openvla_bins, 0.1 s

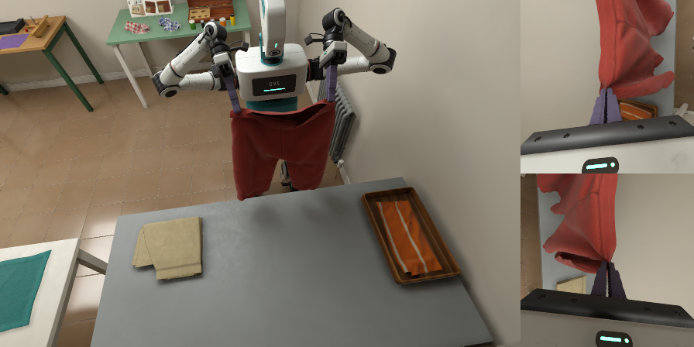R -79 -219 861, 27 96 8, -2 9 -100, 6. L 242 -258 873, -3 100 7, -11 -8 99, 3. Base. Camera 1143, -4 -57 -82

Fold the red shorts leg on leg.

126 124 139 132 128 126 9 128 124 139 132 127 131 0 128 128 128
